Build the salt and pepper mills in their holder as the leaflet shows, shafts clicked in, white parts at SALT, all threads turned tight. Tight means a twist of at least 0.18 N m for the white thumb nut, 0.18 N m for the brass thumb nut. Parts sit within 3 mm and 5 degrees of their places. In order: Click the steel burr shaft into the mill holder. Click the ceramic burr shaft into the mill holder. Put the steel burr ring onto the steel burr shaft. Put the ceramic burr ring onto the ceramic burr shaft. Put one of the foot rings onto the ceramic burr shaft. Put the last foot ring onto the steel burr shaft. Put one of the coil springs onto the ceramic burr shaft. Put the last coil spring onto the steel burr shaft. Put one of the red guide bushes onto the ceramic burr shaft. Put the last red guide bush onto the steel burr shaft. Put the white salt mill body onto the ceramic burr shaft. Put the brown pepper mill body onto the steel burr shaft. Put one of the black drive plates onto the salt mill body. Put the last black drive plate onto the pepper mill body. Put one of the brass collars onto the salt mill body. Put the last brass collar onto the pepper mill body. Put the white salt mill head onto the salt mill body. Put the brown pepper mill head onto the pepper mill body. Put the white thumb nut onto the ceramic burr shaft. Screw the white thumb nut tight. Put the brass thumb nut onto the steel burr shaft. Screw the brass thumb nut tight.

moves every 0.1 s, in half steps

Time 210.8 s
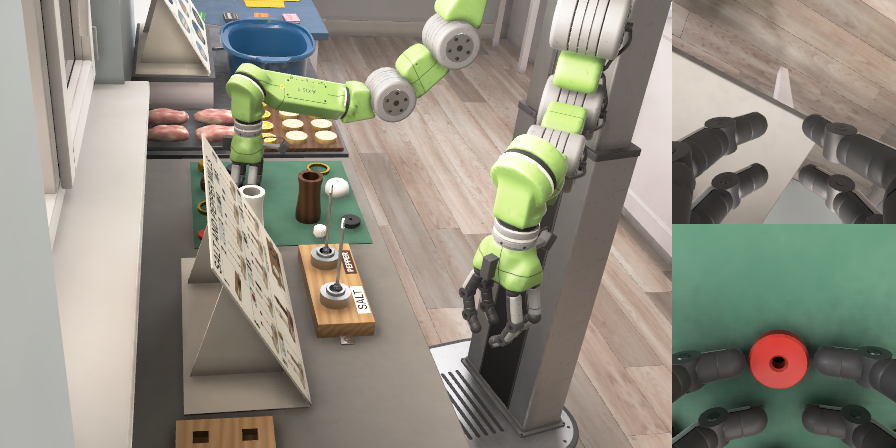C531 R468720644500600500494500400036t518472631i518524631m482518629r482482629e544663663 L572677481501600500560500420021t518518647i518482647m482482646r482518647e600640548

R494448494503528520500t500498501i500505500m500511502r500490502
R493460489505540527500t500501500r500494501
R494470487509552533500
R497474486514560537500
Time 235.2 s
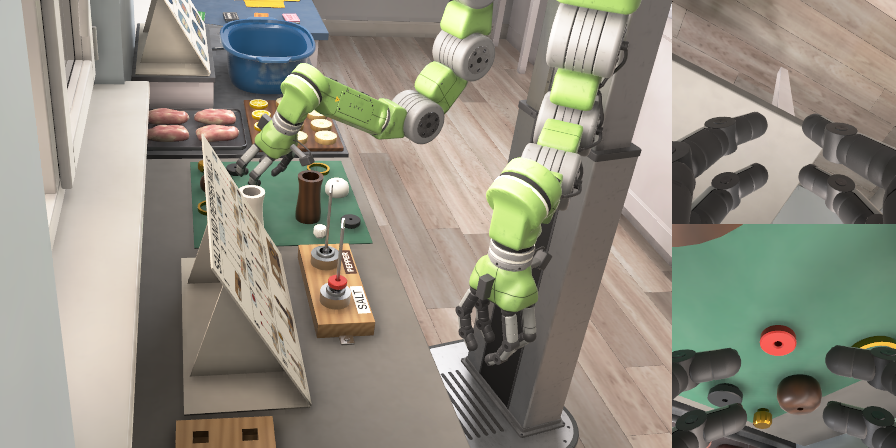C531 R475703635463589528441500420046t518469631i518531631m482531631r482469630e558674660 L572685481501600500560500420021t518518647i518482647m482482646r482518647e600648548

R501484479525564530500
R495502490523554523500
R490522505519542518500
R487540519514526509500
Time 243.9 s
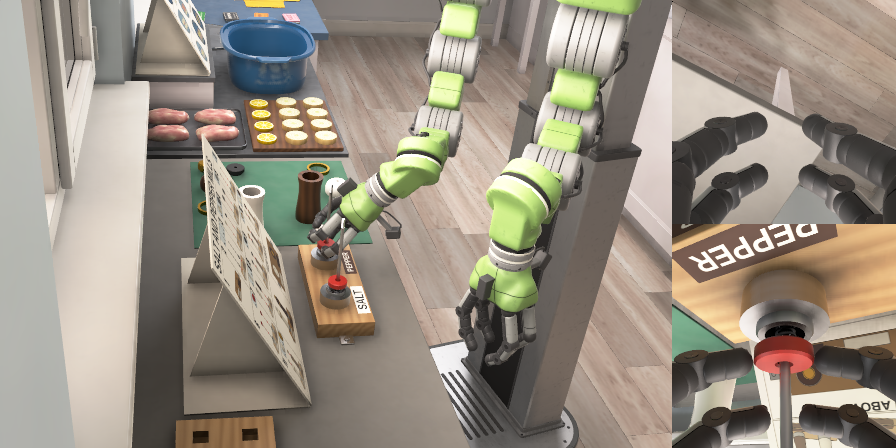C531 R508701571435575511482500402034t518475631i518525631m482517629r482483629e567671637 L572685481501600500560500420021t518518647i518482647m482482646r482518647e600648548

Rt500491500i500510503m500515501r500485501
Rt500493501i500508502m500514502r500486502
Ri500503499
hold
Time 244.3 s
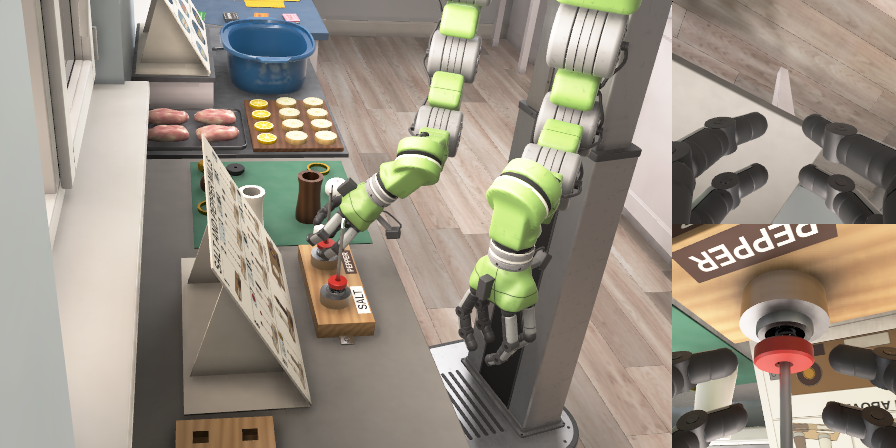C531 R508701571435575511482500402050t518467632i518532632m482531631r482469631e567671637 L572685481501600500560500420021t518518647i518482647m482482646r482518647e600648548

Rt500500499
Rt500501499
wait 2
R502496501 L501494503
R502486501e499484497 L501486503e500488500
R501472503e499470497 L501472503e500474500
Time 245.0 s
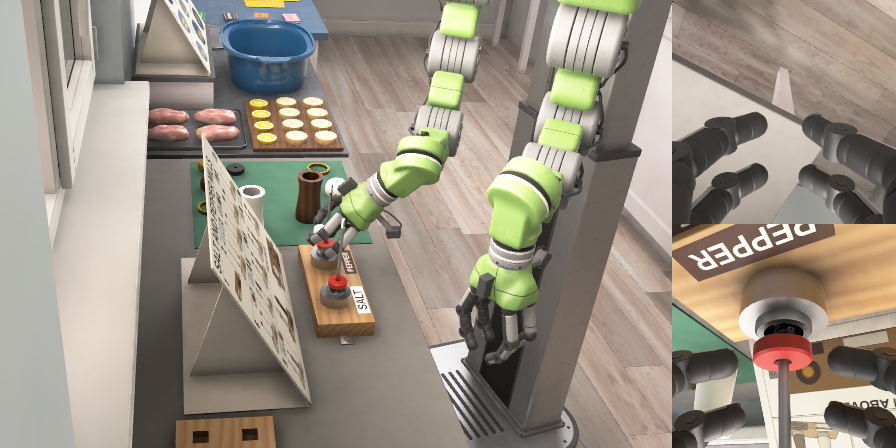C531 R508701571435575511482500402048t518468631i518532631m482531631r482469631e567670637 L572684481501600500560500420021t518518647i518482647m482482646r482518647e600647548

R501460503e500458500 L501458503e500462500
R502450505e499454497 L501448503e499454497
R501440503e499450496 L501440503e499446497
R501444503e499450496 L501442503e499446497
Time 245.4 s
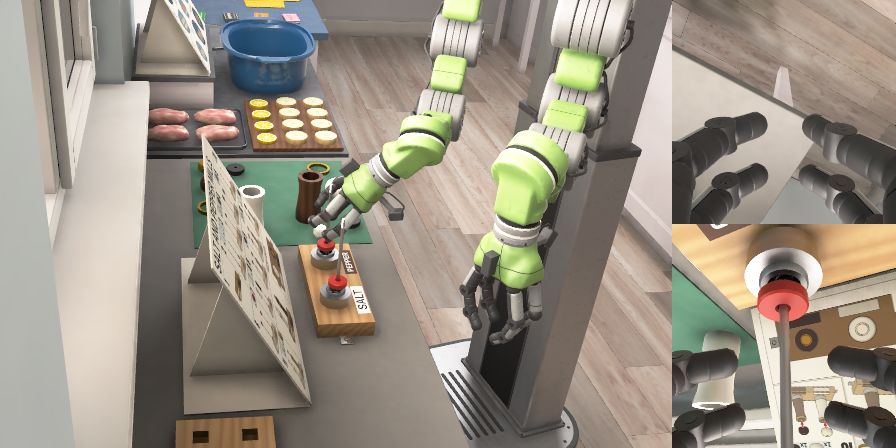C531 R508691571435575511482500402048t518468631i518532631m482531631r482469631e567661637 L572675481500600500560500420021t518518647i518482647m482482646r482518647e600637548

R501448503e499450497 L501448503e500450500
R501454503e499452497 L501454503e500454500
R501454503e499454497 L501454503e500456500
R501454503e499454497 L501454503e500458500
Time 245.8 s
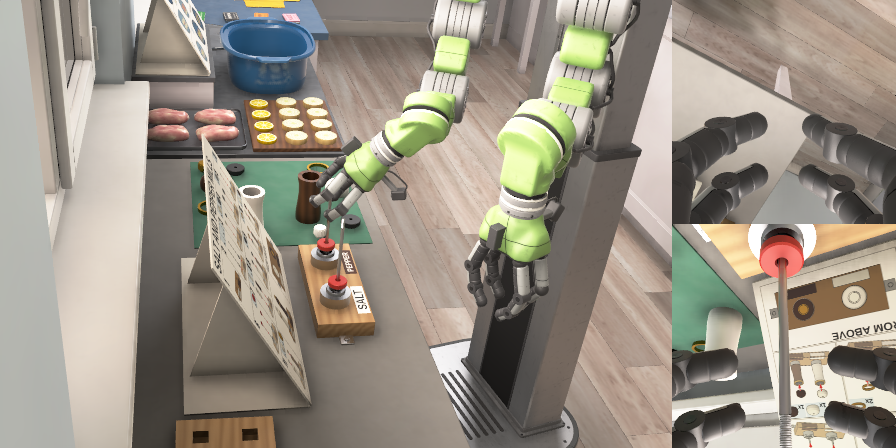C531 R508679571435575511482500402048t518468631i518532631m482531631r482469631e567651637 L572663481501600500560500420021t518518647i518482647m482482646r482518647e600627548

R501454503e499454497 L501454503e500458500
R501456503e499456497 L501454504e500456500
R501456503e499456497 L501456504e500456500
R501458503e499456497 L501458503e501460498
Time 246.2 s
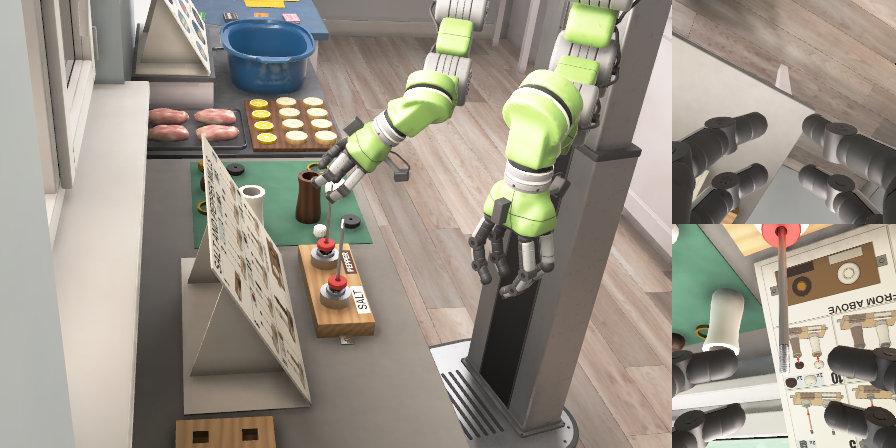C531 R508670571435575511482500402048t518468631i518532631m482531631r482469631e567642637 L572654481500600500560500420021t518518647i518482647m482482646r482518647e600618548

R501464503e498458499 L501462503e501464498
R501476503e500468500 L501474503e500476500
hold
hold
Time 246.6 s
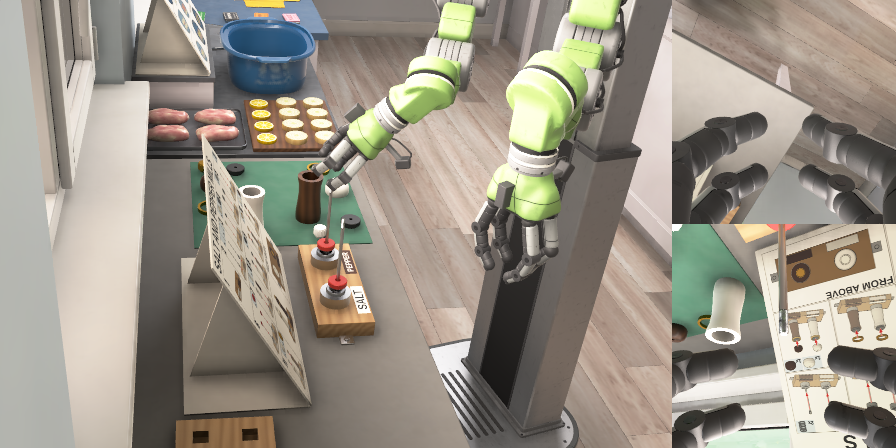C531 R508665571435575511482500402048t518468631i518532631m482531631r482469631e568635637 L572649481500600500561500420021t518518647i518482647m482482646r482518647e600612548

hold
hold
hold
R502470507501500498500
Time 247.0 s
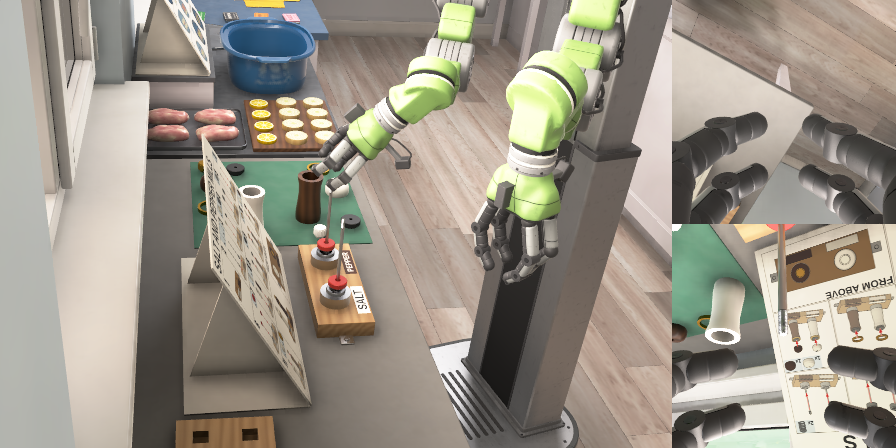C531 R508665571435575511482500402048t518468631i518532631m482531631r482469631e568635637 L572649481501600500560500420021t518518647i518482647m482482646r482518647e600612548

R501446515499504496500
R500450542498512489500
R498468570496522482500
R497484584496526477500
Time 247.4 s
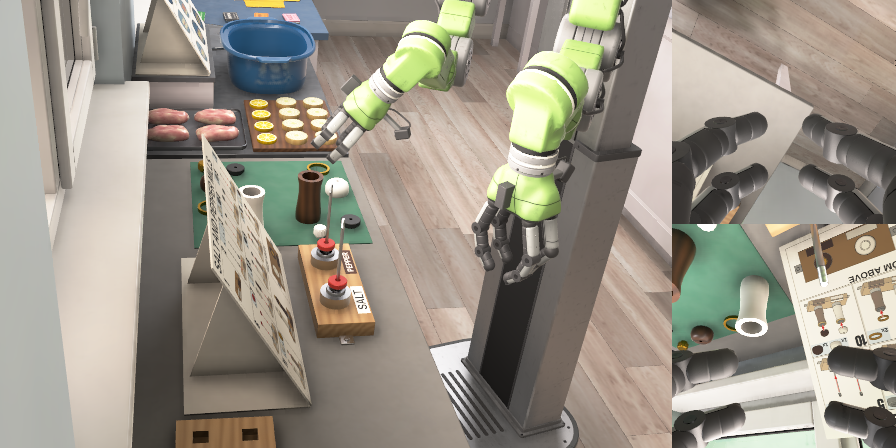C531 R508656581444581515473499404048t518468631i518532631m482532631r482469631e566633639 L572649481500600500560500420021t518518647i518482647m482482646r482518647e600612548

R498496587494528476500
R498502587492528476500
R498504587492528476500
R494508581491528478500
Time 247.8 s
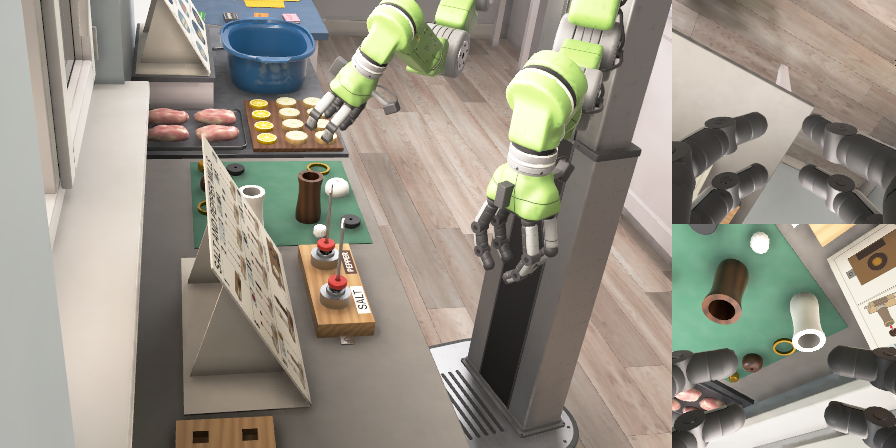C531 R508657596460590518457499410048t518468631i518532631m482532631r482469631e565632648 L572649481500600500560500420021t518518647i518482647m482482646r482518647e600612548

R487512576489528477500
R478518566489528477500
R469524555487528478500
R456532539486528480500
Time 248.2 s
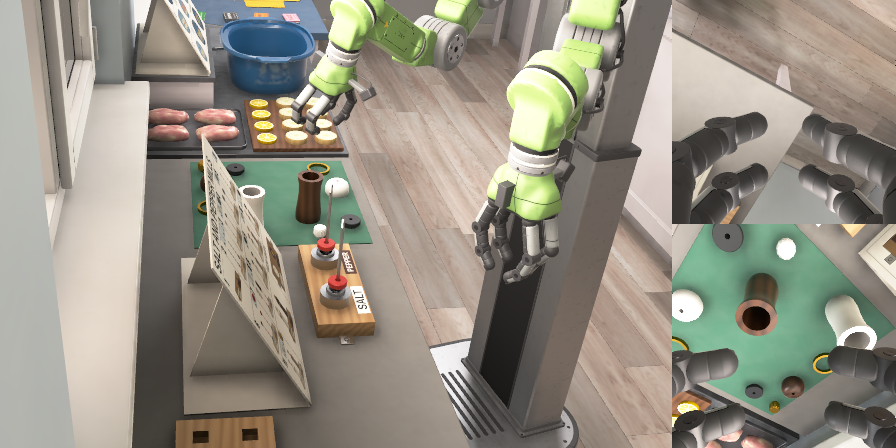C531 R504661611481597515438500422048t518468631i518532631m482532631r482469631e563630655 L572649481500600500561500420021t518518647i518482647m482482646r482518647e600612548

R443542522485526482500 L501498503
R432550501485524484500
R421554482486520486500
R420554469486518491500
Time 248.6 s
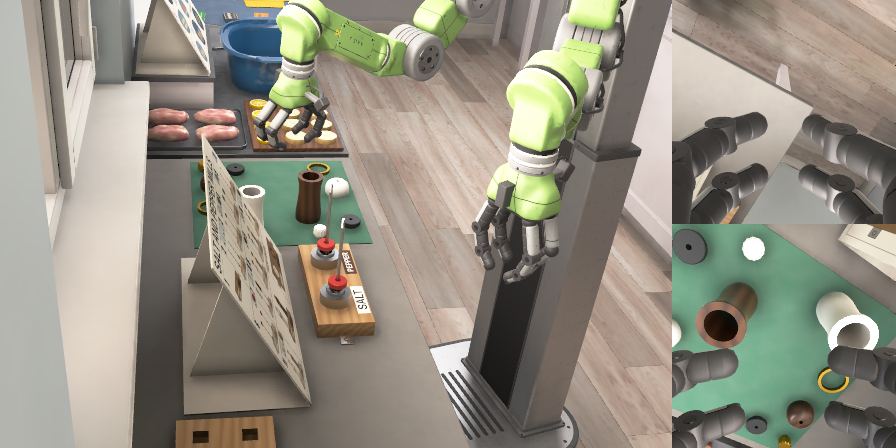C531 R489673610495600507425501433048t518468631i518532631m482532631r482468631e551635651 L572649481500600500560500420021t518518647i518482647m482482646r482518647e600612548

R424554464488516493500
R432562465489512494500
R443568471491510497500
R464564483492508499500
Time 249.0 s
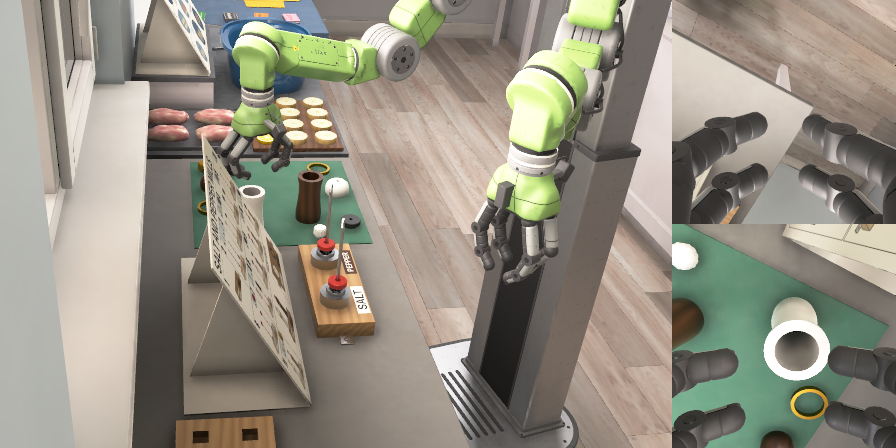C531 R475686603501600502420502441048t518468631i518532631m482532631r482468631e539634645 L572649481500600500560500420021t518518647i518482647m482482646r482518647e600612548

R484550492
R499528497
R502510501
hold
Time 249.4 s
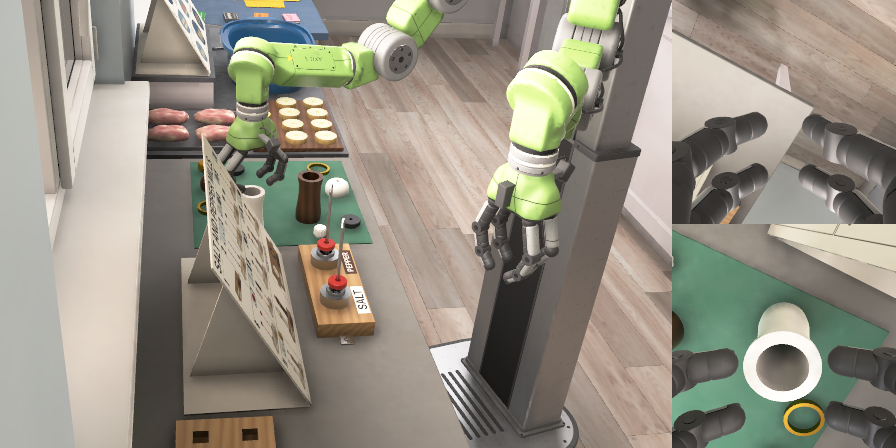C531 R474692602501600500419501441048t518468631i518532631m482532631r482468631e537634645 L572649481500600500560500420021t518518647i518482647m482482646r482518647e600612548

hold
R502524501
R504548499
R504550499
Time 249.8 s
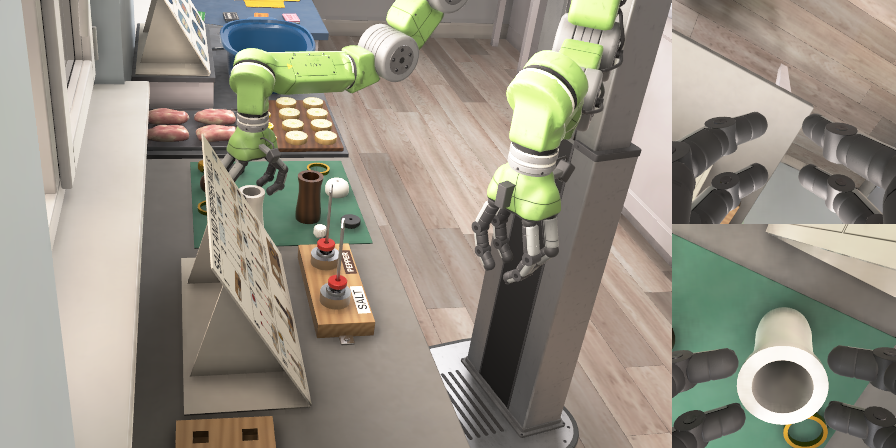C531 R474697602500600501419501441048t518468631i518532631m482532631r482468631e538634645 L572649481501600500560500420021t518518647i518482647m482482646r482518647e600612548

R502538501
R503520503
hold
R501498503
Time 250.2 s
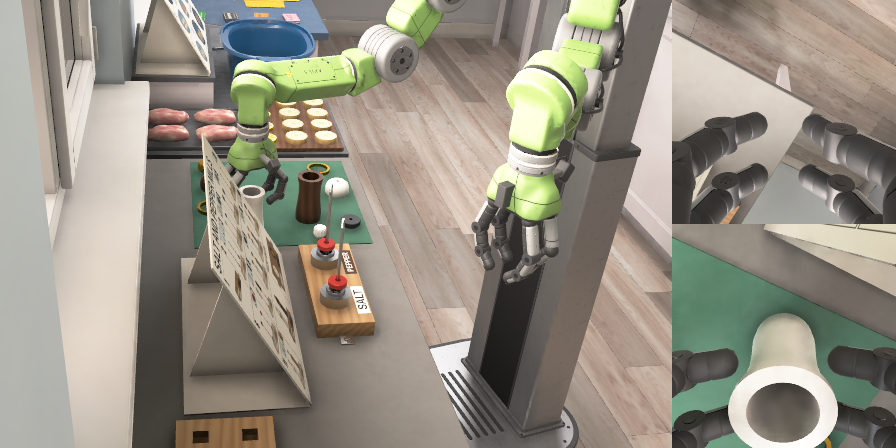C531 R474702601500600500419500441048t518468631i518532631m482532631r482468631e538634645 L572649481500600500560500420021t518518647i518482647m482482646r482518647e600612548

hold
Rt500502500i500497500m500497500r500503500
Rt500508500i500492500m500492500r500508500
Rt500511500i500488500m500488500r500512500
Rt500511500i500488500m500488500r500512500
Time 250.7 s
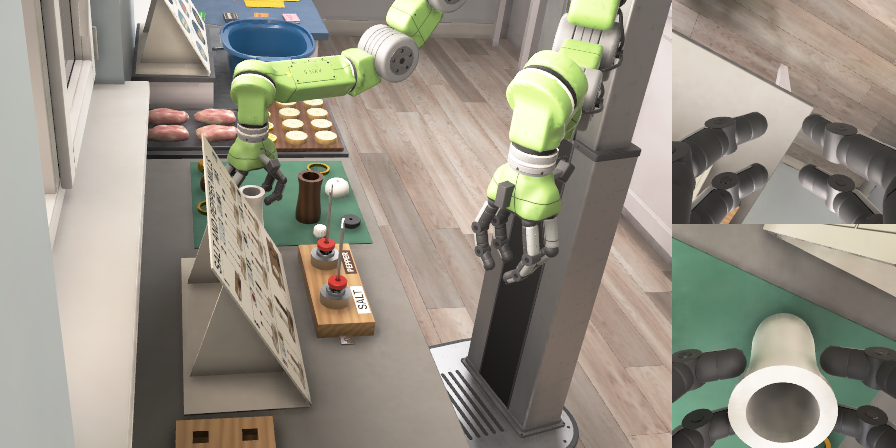C531 R474702601500600500419500441036t518474631i518526631m482526631r482474631e538634645 L572649481501600500560500420021t518518647i518482647m482482646r482518647e600612548

Rt500502500i500495500m500498500r500502500
Rt500499498i500498497m500497497r500503497
Rt500502497i500494496m500493496r500506496
Rt500504497i500493495m500491495r500509495
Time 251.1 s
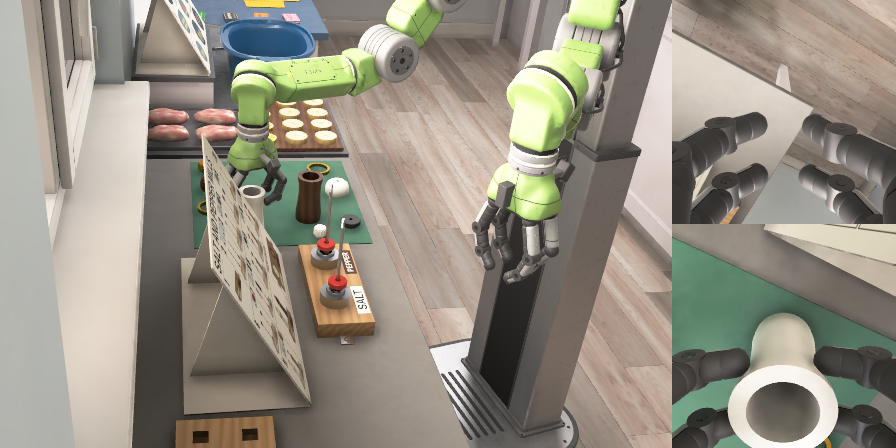C531 R474702601500600500419500441034t518474631i518524631m482525631r482475631e538634645 L572649481500600500560500420021t518518647i518482647m482482646r482518647e600612548

R501494503i500493497m500493497
R506470502499510502500i500494498
R510446502499522502500r500508497
R518446504500538500500
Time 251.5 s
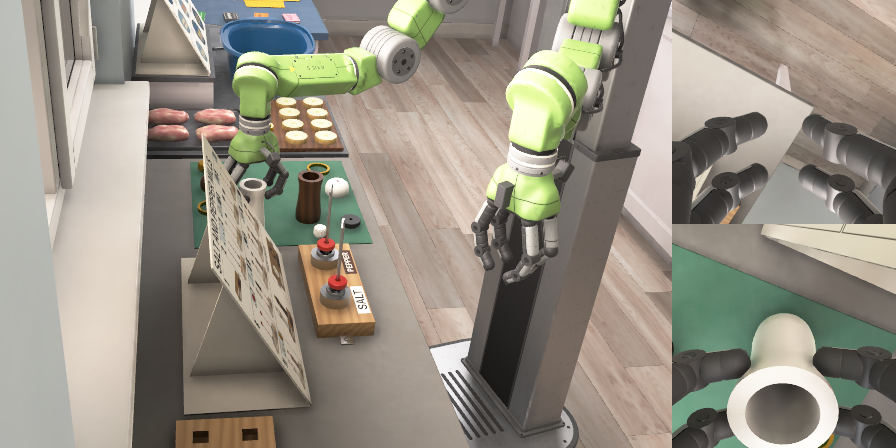C531 R475698601499600500416499445033t518475630i518524630m482524630r482476630e539635646 L572649481501600500560500420021t518518647i518482647m482482646r482518647e600612548

R525456503501552498500
R539458499501564498500
R553454494500566500500
R569446485500540500500
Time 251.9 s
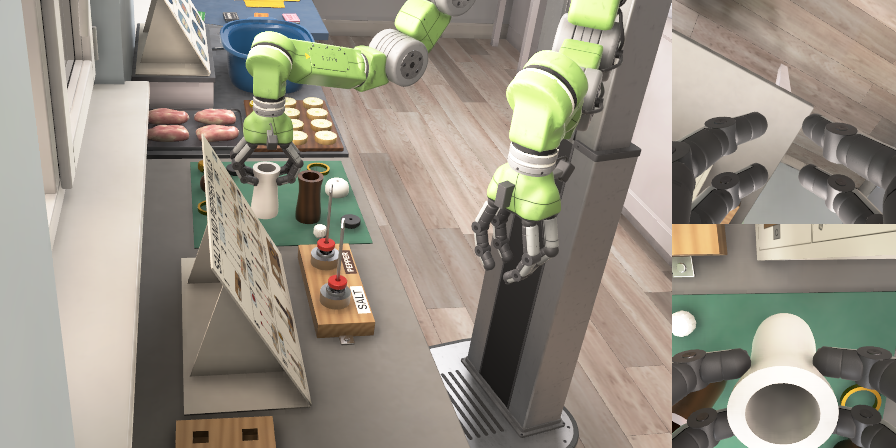C531 R481689601500600500402500482033t518475630i518524630m482524630r482476630e544637647 L572649481501600500561500420021t518518647i518482647m482482646r482518647e600612548

R581438476500508500500
R587436470501472498500
R586440467501446498500
R581444465501428498500
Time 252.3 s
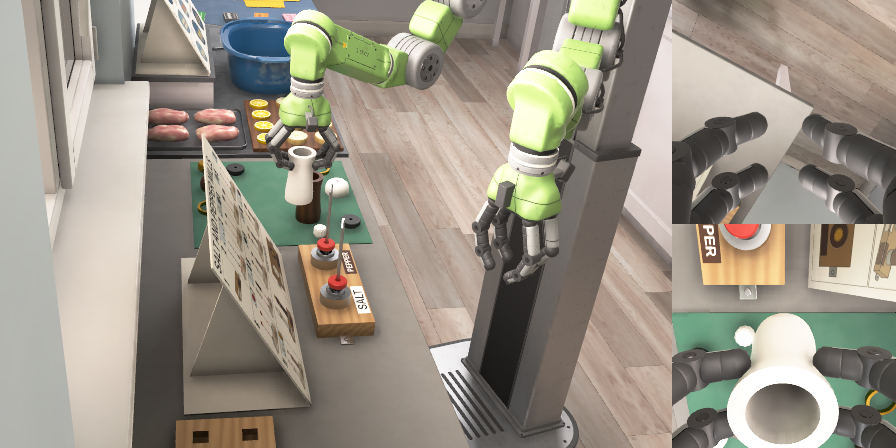C531 R500675594499600499403499474033t518475630i518524630m482524630r482476630e552638647 L572649481501600500560500420021t518518647i518482647m482482646r482518647e600612548

R577446464501422498500
R577448464501420498500
R575446463501420498500
R568444452503422499500
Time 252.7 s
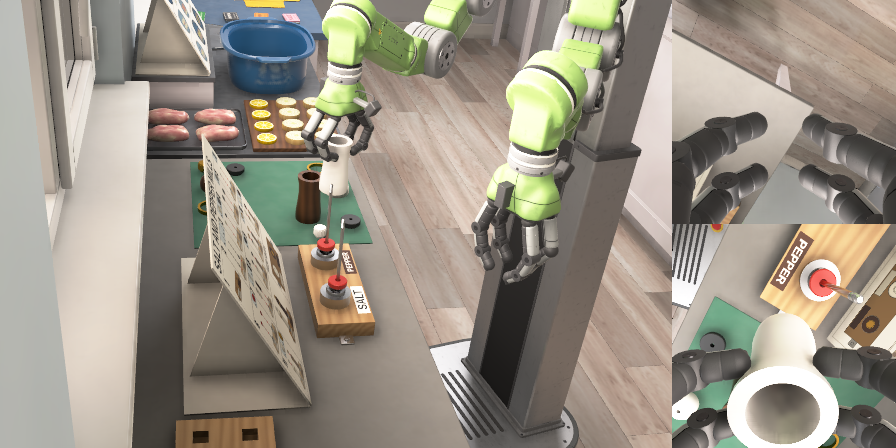C531 R516664586499600499432499426033t518475630i518524630m482524630r482476630e558630645 L572649481501600500560500420021t518518647i518482647m482482646r482518647e600612548

R561444437501424498500
R542448419501436498500
R521454406501450498500
R499462397498466499500
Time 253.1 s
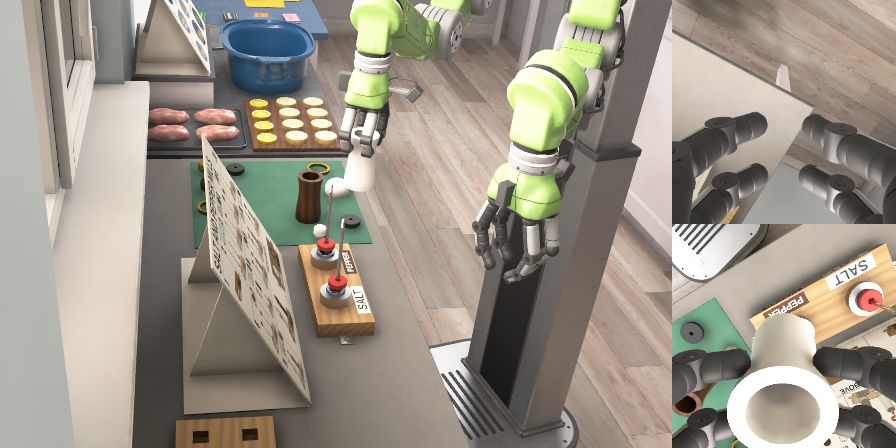C531 R525653570500600501473501404033t518475630i518524630m482524630r482476630e557618634 L572649481500600500561500420021t518518647i518482647m482482646r482518647e600612548

R484470396498480499500
R473476399
R468482406
R473498427496500501500
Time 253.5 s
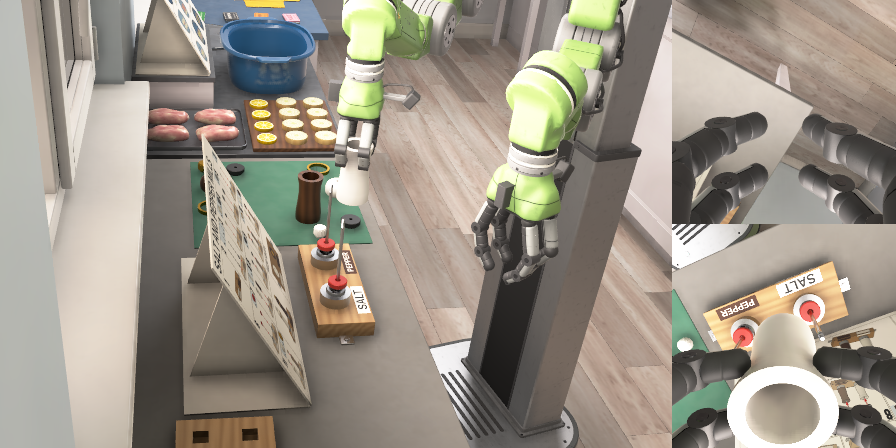C531 R520648547501600502483502402033t518475630i518524630m482524630r482476630e550609614 L572649481501600500560500420021t518518647i518482647m482482646r482518647e600612548

R482514455
R492514482
R496504499
hold
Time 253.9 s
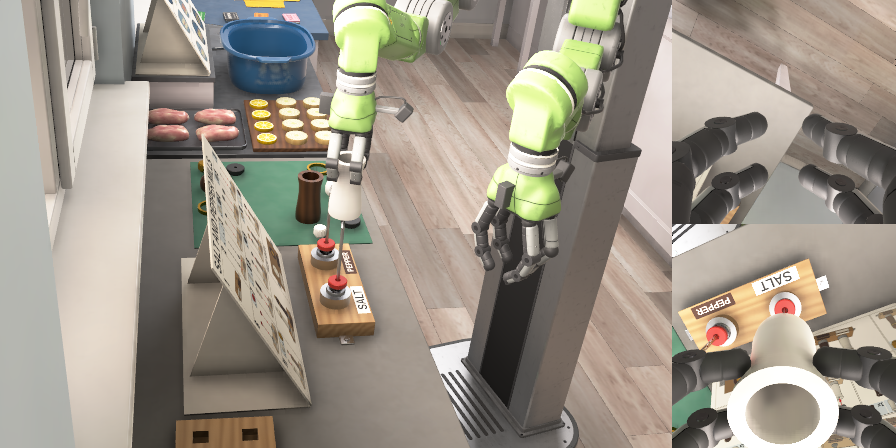C531 R517651541501600500483501401033t518475630i518524630m482524630r482476630e548607609 L572649481501600500560500420021t518518647i518482647m482482646r482518647e600612548

hold
hold
hold
R500520500
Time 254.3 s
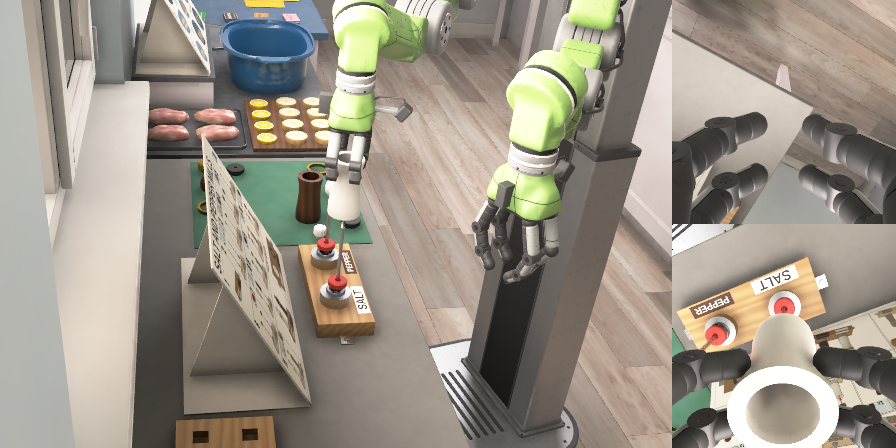C531 R517651541500600500483500402033t518475630i518524630m482524630r482476630e548607609 L572649481501600500560500420021t518518647i518482647m482482646r482518647e600612548

R500542500
R499568502
R501584504
R502594505
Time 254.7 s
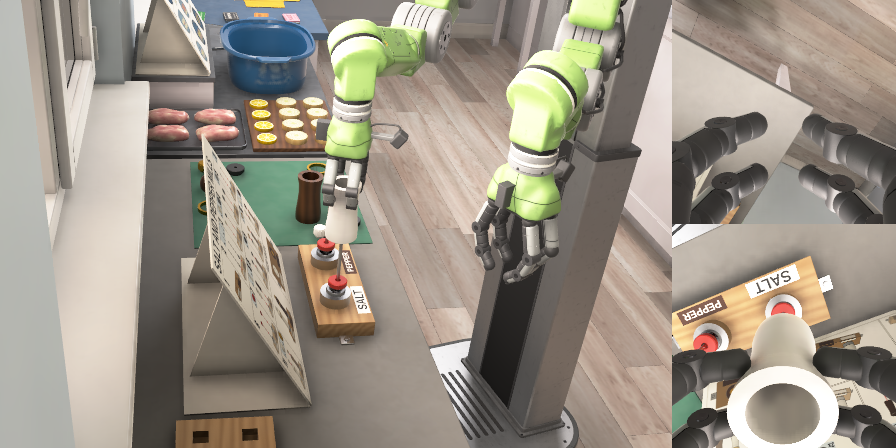C531 R517662540501600500483500402033t518475630i518524630m482524630r482476630e548612610 L572649481500600500560500420021t518518647i518482647m482482646r482518647e600612548

R501594504
R501582503
R501566503
R501550503
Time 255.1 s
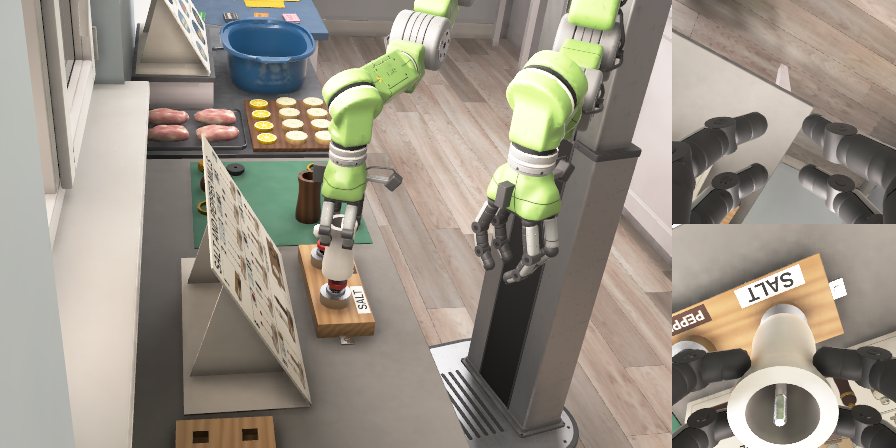C531 R517682541501600501483501402033t518475630i518524630m482524630r482476630e549615611 L572649481501600500560500420021t518518647i518482647m482482646r482518647e600612548

R501536503
R501528504
R502526505
R501514503
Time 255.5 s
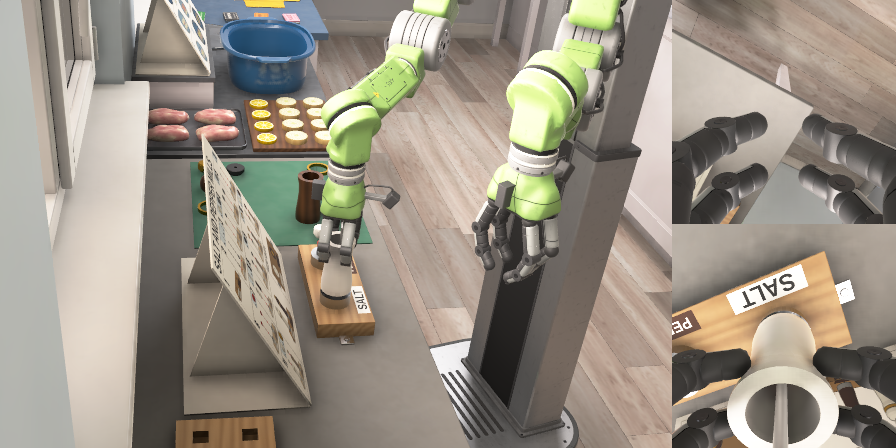C531 R517689541500600500482500402033t518475630i518524630m482524630r482476630e548615611 L572649481500600500560500420021t518518647i518482647m482482646r482518647e600612548

hold
hold
hold
hold
R501498504t500503499i500495498m500495498r500506497
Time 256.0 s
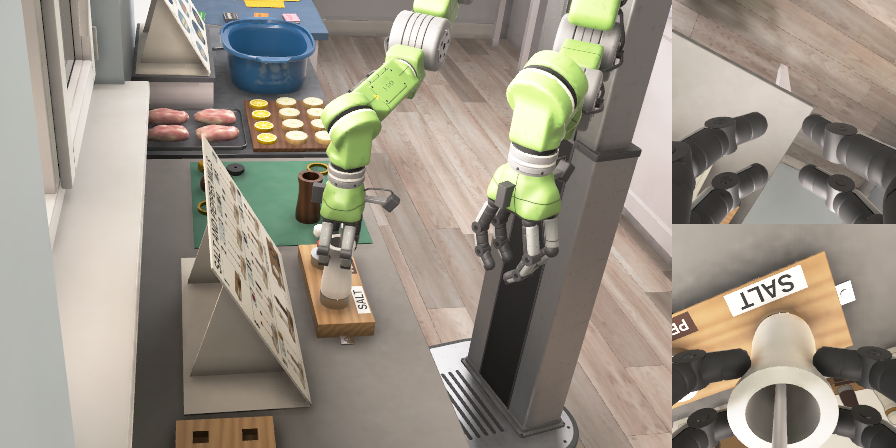C531 R517690540500600500482500402033t518475630i518524630m482524630r482476630e549615610 L572649481501600500560500420021t518518647i518482647m482482646r482518647e600612548

Rt500501500i500498500m500498500r500502500
R501498504500498500500t500499500i500501500m500501500r500499500
Rt500498500m500501500r500499500
Rt500498500i500502500m500502500r500498500
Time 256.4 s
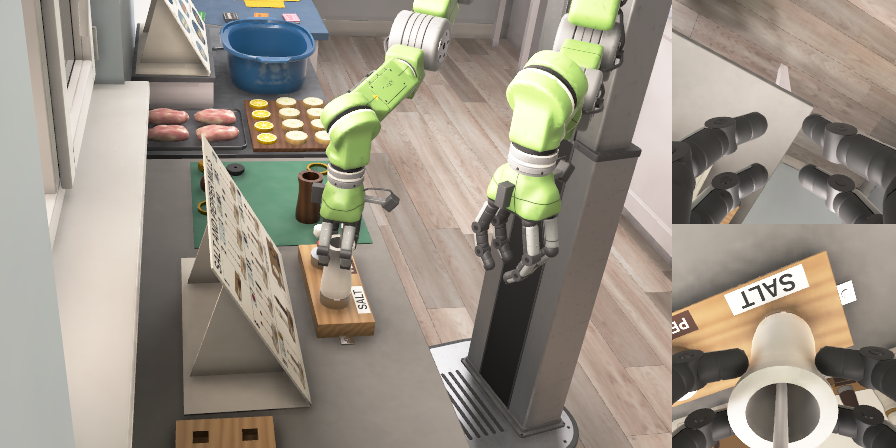C531 R517690541500600500483500401036t518474630i518525630m482525630r482474631e548615611 L572649481501600500560500420021t518518647i518482647m482482646r482518647e600612548

R501492503t500497500i500502500m500502500r500498500
R503466503t500495500i500506500m500506500r500494500
R503436503499502502500i500507500
R502408507i500505500r500496500
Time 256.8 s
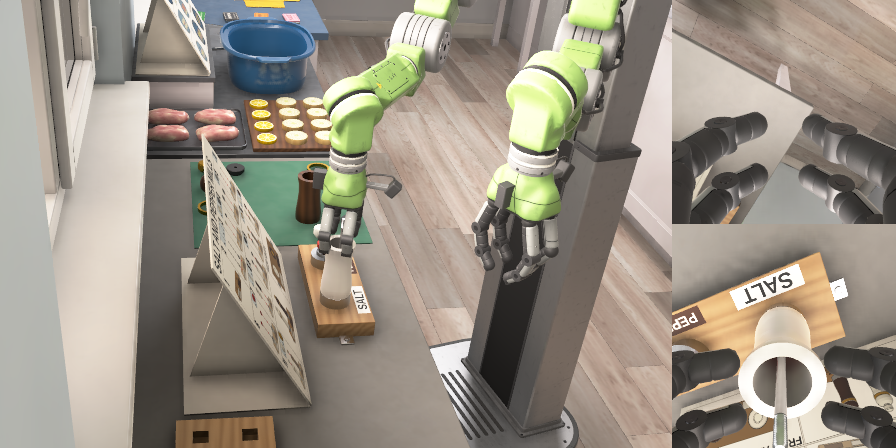C531 R517684540500600499483499401045t518469630i518530630m482530630r482469631e549616612 L572649481501600500560500420021t518518647i518482647m482482646r482518647e600612548

R499398515
R494414547m500501500
R487440583
R482466608
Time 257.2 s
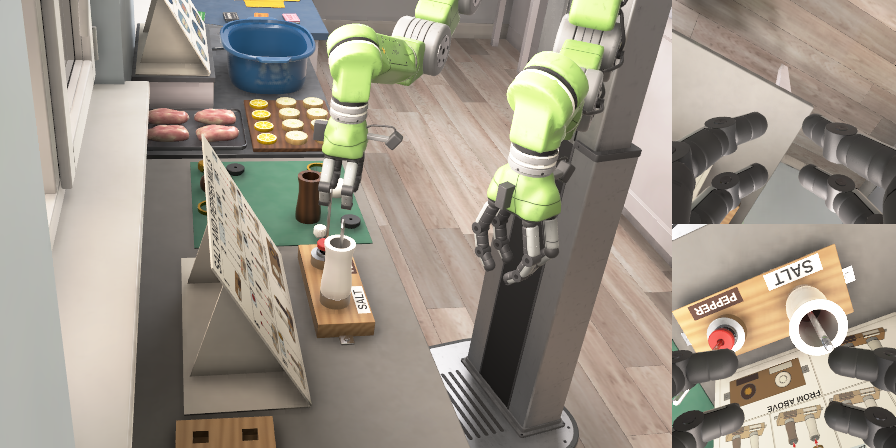C531 R515665552499600498483498402048t518468630i518532630m482532630r482468631e550620618 L572649481500600500560500420021t518518647i518482647m482482646r482518647e600612548

R479480616
R480494618
R481504617503498499500
R482516615
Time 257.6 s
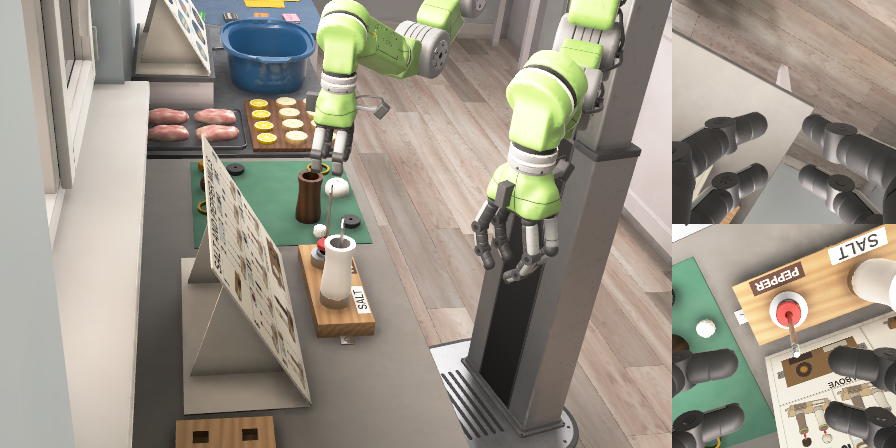C531 R511665576499600498483498401048t518468630i518532630m482532630r482468631e552628635 L572649481501600500560500420021t518518647i518482647m482482646r482518647e600612548

R481528612
R481540610504500499500
R481550606
R482562602
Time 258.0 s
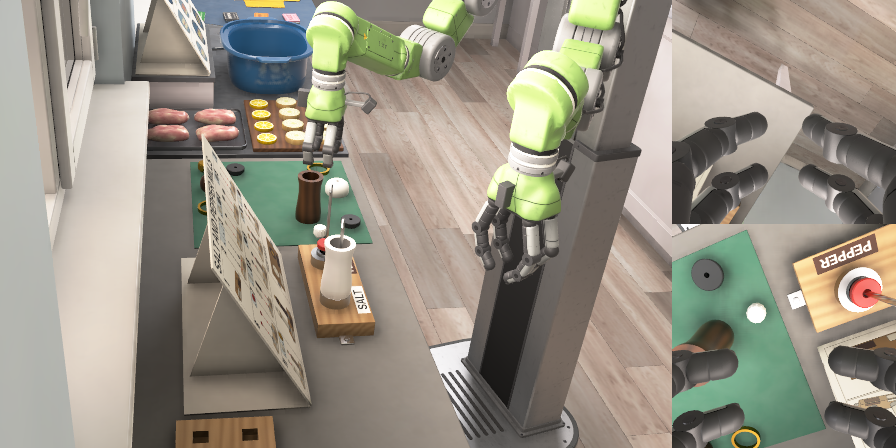C531 R508672595500600499484499401048t518468630i518532630m482532630r482468631e557634650 L572649481500600500561500420021t518518647i518482647m482482646r482518647e600612548

R484568596
R486570593
R487566589502498501500
R488556574
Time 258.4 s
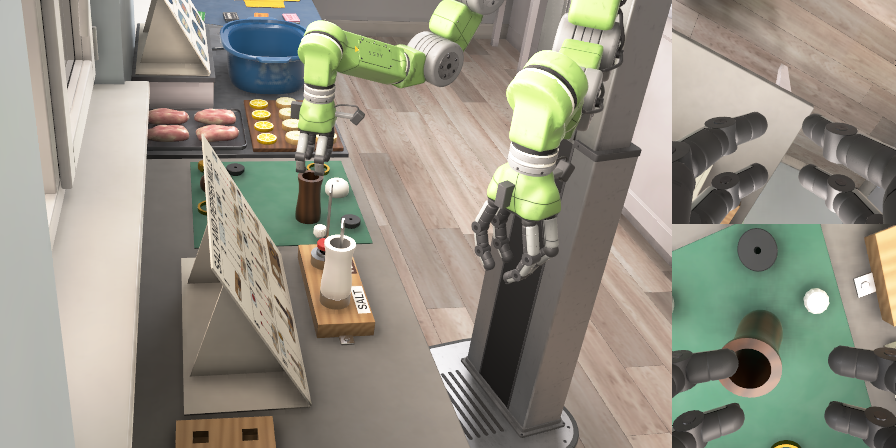C531 R504688617500600500484500401048t518468630i518532630m482532630r482468631e564641662 L572649481500600500560500420021t518518647i518482647m482482646r482518647e600612548

R494540553
R496520528
R500506513
hold
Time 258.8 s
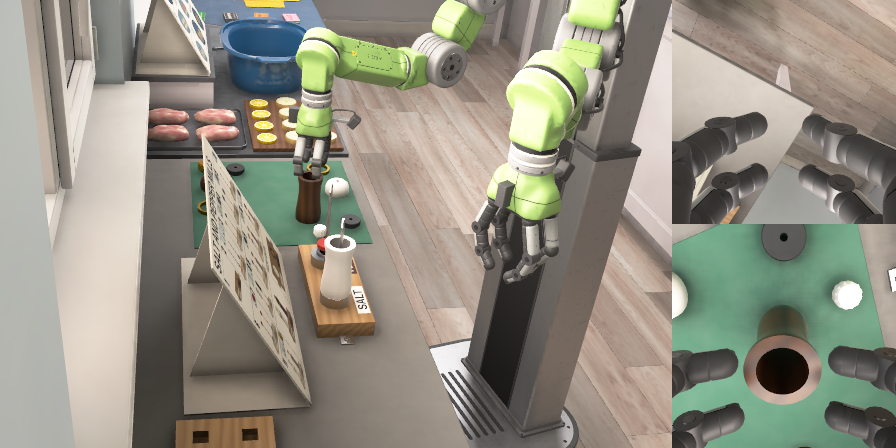C531 R503692622500600500485500401048t518468630i518532630m482532630r482468631e566643665 L572649481501600500560500420021t518518647i518482647m482482646r482518647e600612548

hold
hold
hold
R501526503
R501550504
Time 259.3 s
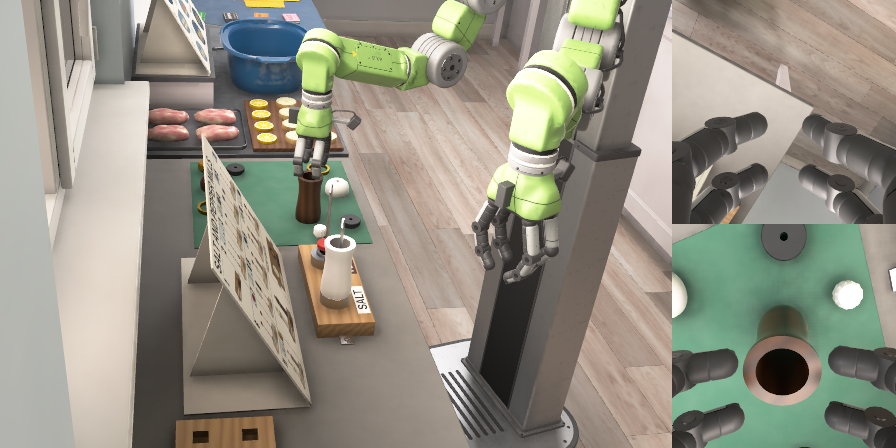C531 R503694622500600500484500401048t518468630i518532630m482532630r482468631e566643665 L572649481500600500560500420021t518518647i518482647m482482646r482518647e600612548

R501552504
R499536502
R501520503
hold
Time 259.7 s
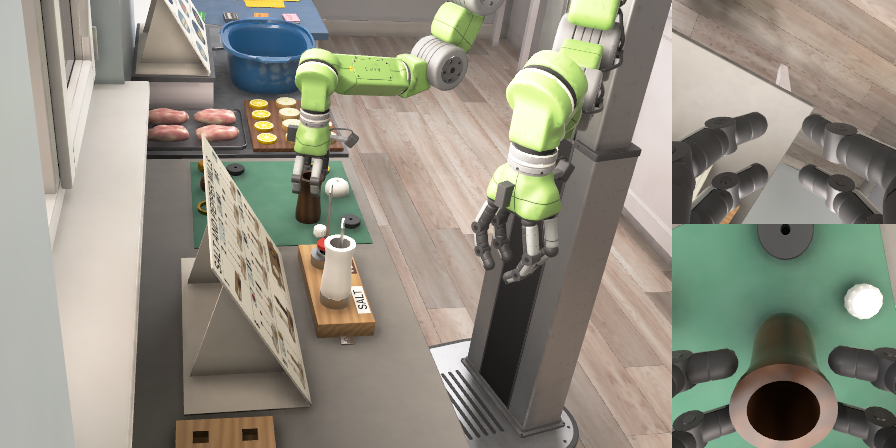C531 R503702622500600500484500401048t518468630i518532630m482532630r482468631e567644665 L572649481501600500560500420021t518518647i518482647m482482646r482518647e600612548

R501500503
hold
Rt500502500i500497500m500497500r500503500
Rt500508500i500492500m500492500r500508500
Rt500511500i500488500m500488500r500512500
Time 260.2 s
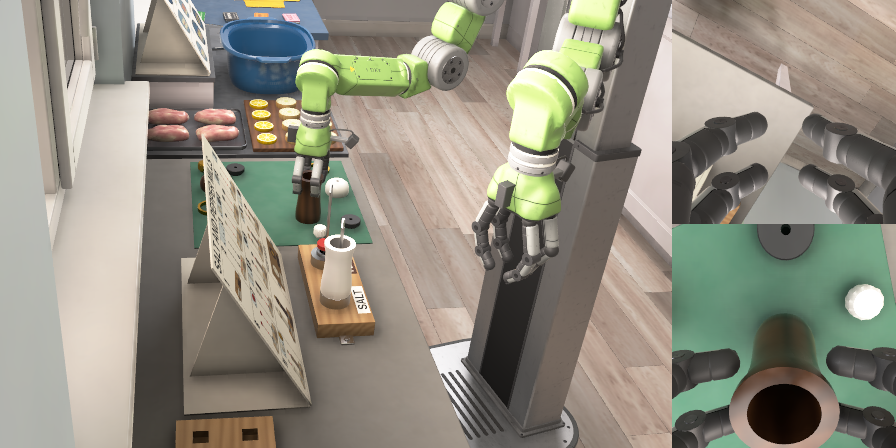C531 R503702622500600500484500401044t518470630i518530630m482529630r482470631e567645665 L572649481501600500560500420021t518518647i518482647m482482646r482518647e600612548

Rt500513500i500488500m500488500r500512500
Rt500504500m500498500r500505500
Rt500499499i500498498m500497498r500503498
Rt500501497i500494496m500493496r500506496
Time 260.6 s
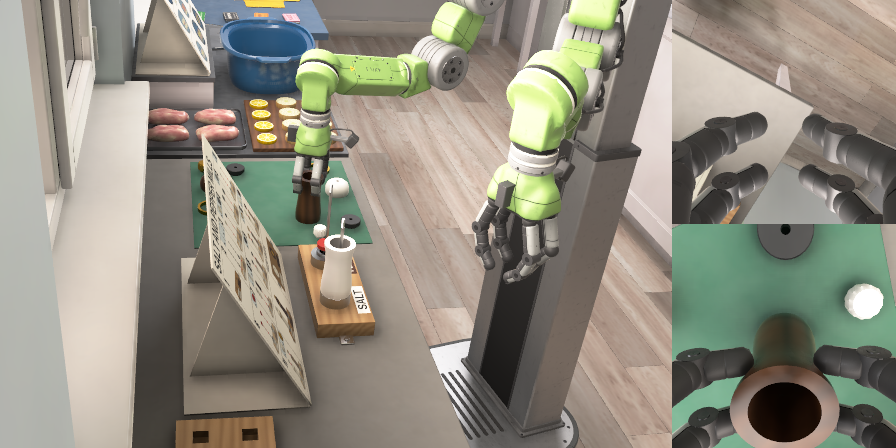C531 R503702622500600500484500401033t518476631i518524632m482525632r482475632e567644665 L572649481500600500560500420021t518518647i518482647m482482646r482518647e600612548

Rt500503497i500492495m500491495r500508495
R501494503i500493497
R503474499m500493497
R503452492
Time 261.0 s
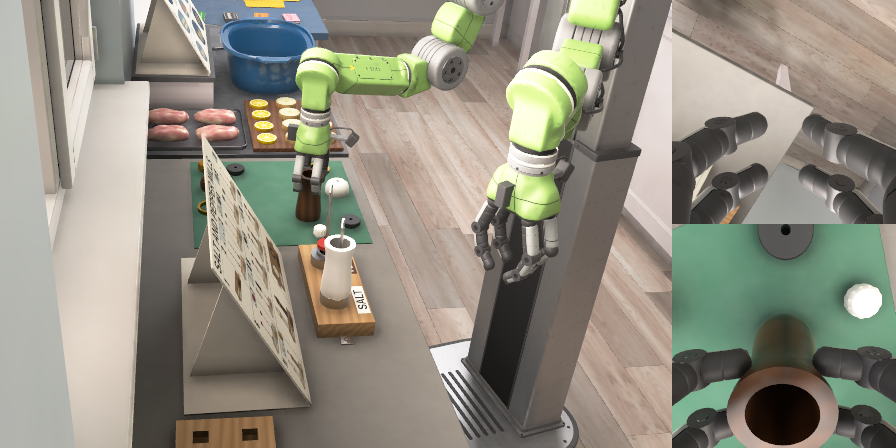C531 R503702622500600500484500401032t518475630i518524630m482524630r482475630e567644665 L572649481501600500560500420021t518518647i518482647m482482646r482518647e600612548

R506430477
R509414458
R510408444
R512410436501502498500
